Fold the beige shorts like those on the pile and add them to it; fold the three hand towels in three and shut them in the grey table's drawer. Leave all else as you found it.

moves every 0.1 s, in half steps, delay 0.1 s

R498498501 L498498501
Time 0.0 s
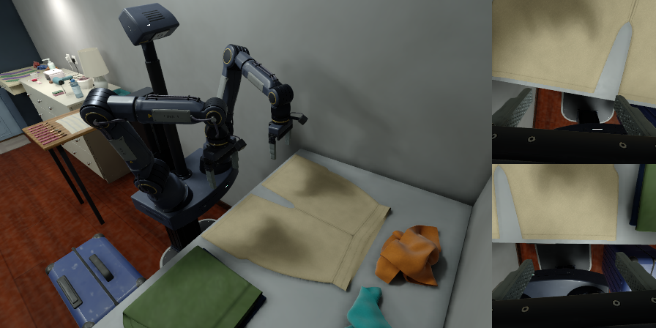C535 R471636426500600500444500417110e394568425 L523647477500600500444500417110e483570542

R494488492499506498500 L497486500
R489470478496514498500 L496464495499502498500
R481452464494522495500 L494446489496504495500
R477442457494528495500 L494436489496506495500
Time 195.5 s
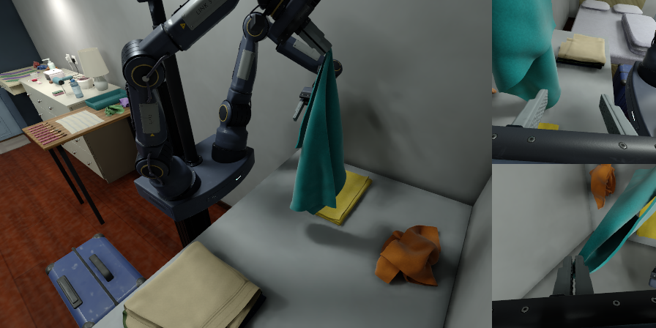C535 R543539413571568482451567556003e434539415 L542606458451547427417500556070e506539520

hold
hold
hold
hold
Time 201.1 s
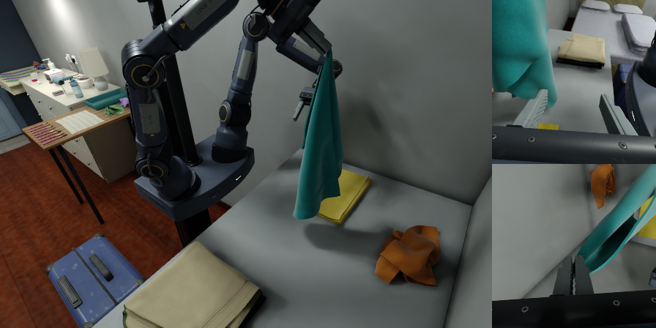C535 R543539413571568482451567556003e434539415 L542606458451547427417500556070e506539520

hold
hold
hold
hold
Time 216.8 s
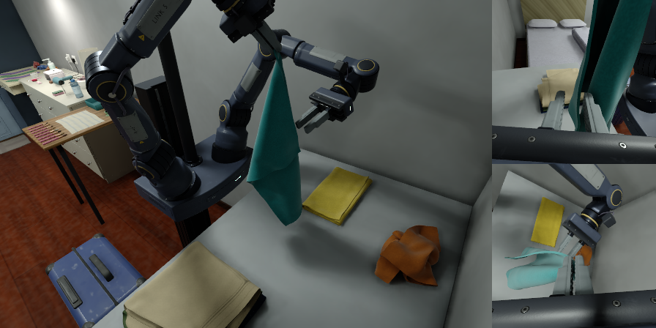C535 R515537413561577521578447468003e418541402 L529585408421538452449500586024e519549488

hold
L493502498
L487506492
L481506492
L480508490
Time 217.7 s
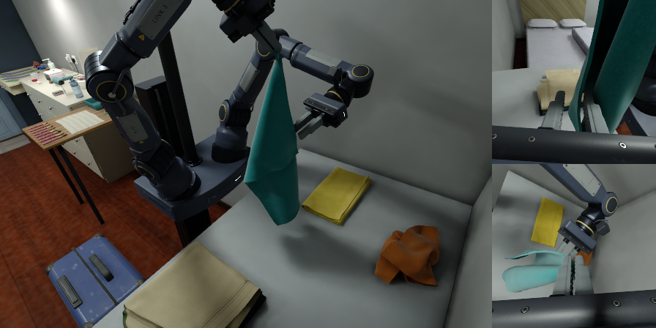C535 R515537413561577521578447468003e418541402 L524588404421538452449500586024e517548486

L495524504
L499528506
L502530506
L502530506
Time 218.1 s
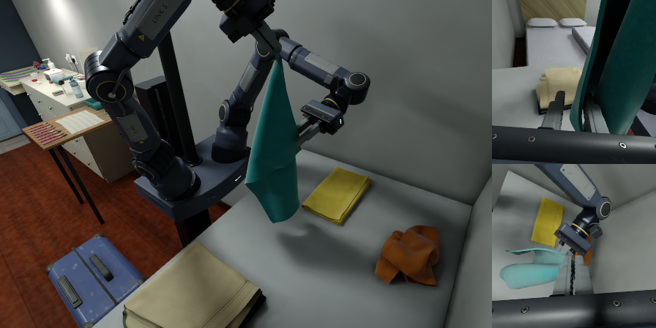C535 R515537413561577521578447468003e418541402 L523593404421538452449500586024e517549486

L502528506
L503526508
L505522506
L504520505
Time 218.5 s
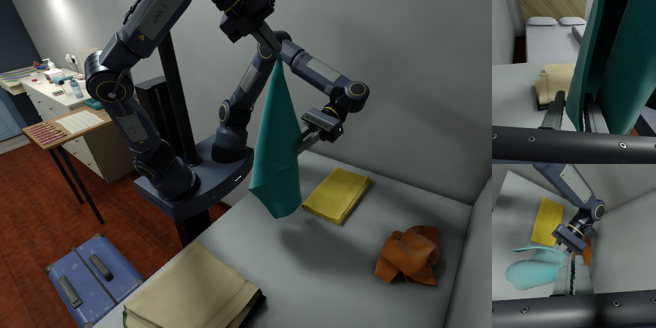C535 R515537413561577521578447468003e418541402 L524600405421538452449500586024e519550485

L504518505
L504516505
L501510504
hold
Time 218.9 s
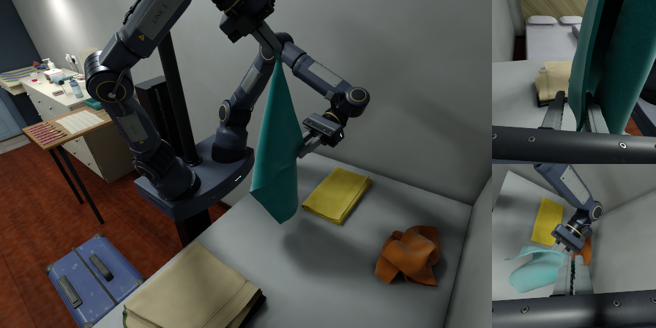C535 R515537413561577521578447468003e418541402 L525604406421538452448500586024e520551485

hold
hold
hold
hold
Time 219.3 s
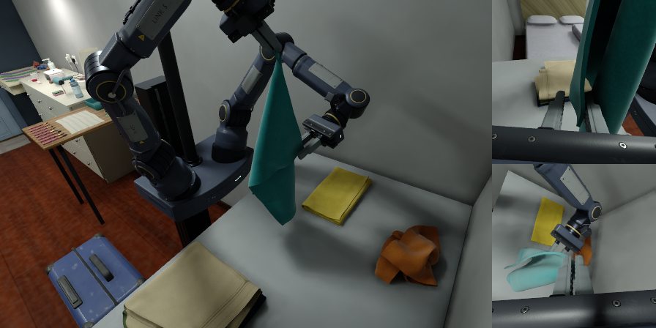C535 R515537413561577521578447468003e418541402 L525604406421538452448500586024e520551485

L498498501
hold
hold
hold
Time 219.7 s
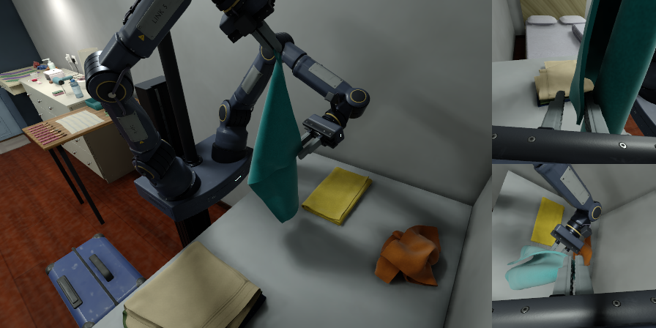C535 R515537413561577521578447468003e418541402 L526604406421538452448500586024e520551485

hold
hold
hold
hold
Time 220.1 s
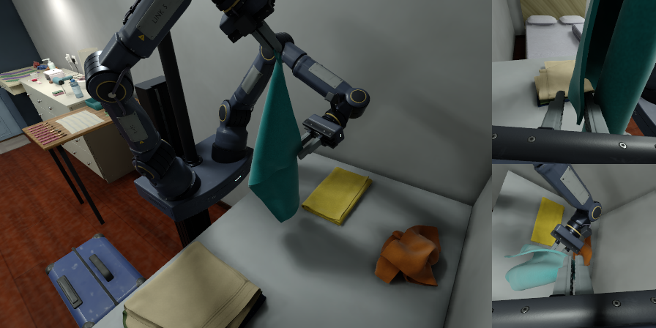C535 R515537413561577521578447468003e418541402 L525604406421538452448500586024e520551485

hold
hold
hold
hold
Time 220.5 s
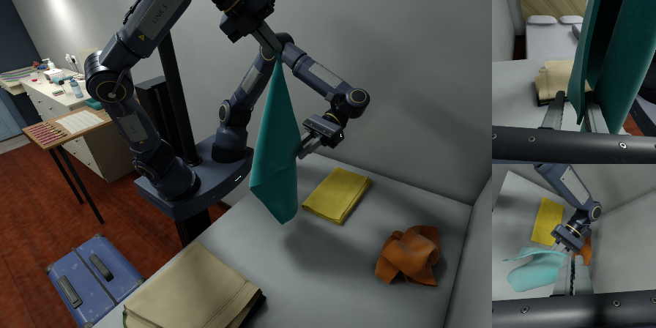C535 R515537413561577521578447468003e418541402 L525604406421538452448500586024e520551485

hold
hold
hold
hold
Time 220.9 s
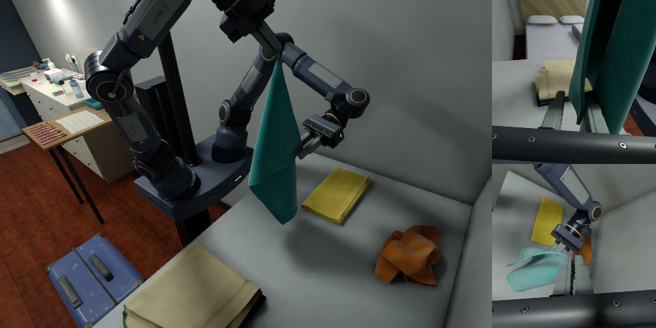C535 R515537413561577521578447468003e418541402 L525604406421538452448500586024e520551485

hold
hold
hold
hold
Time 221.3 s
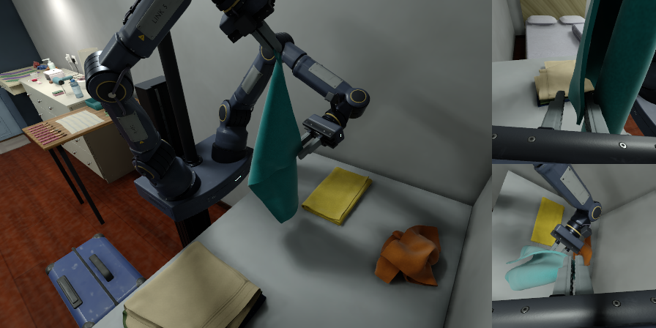C535 R515537413561577521578447468003e418541402 L525604406421538452448500586024e520551485

L502496503
L505494506500500500494
L506496508
L507496510500500500485
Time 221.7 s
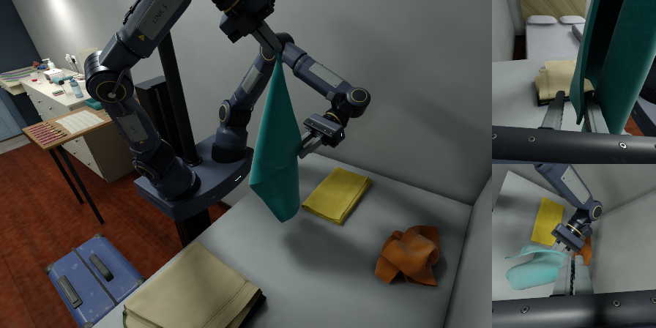C535 R515537413561577521578447468003e418541402 L526604406421538452449500586024e520551485

L504498509
L500498507500500500479
L498498507
L495498506
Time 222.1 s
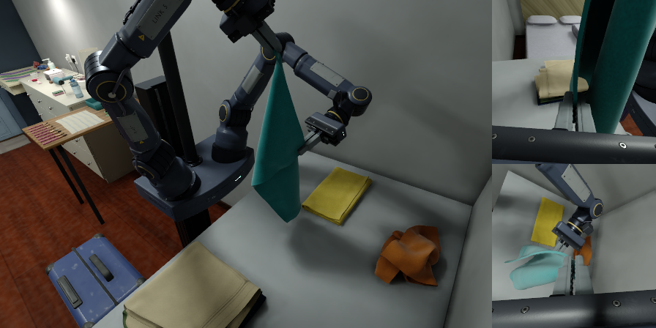C535 R515537413561577521578447468003e418541402 L527603408421538452448500586003e521551485

hold
hold
hold
L498498504
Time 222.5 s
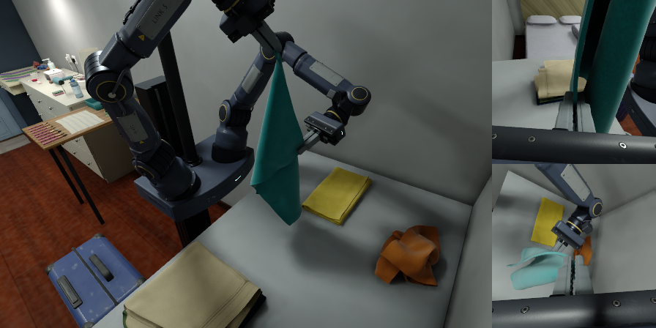C535 R515537413561577521578447468003e418541402 L527603408421538452448500586003e521551486

hold
hold
hold
hold
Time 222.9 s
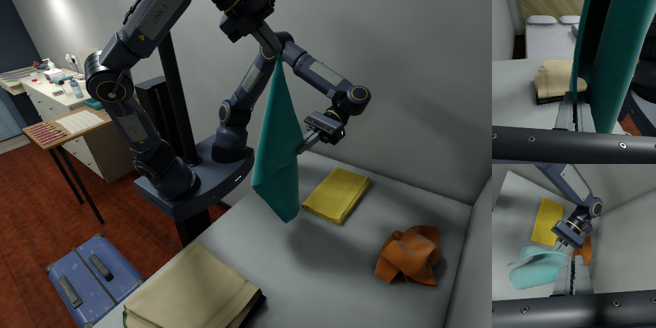C535 R515537413561577521578447468003e418541402 L527603409421538452449500586003e521551486

hold
hold
hold
hold
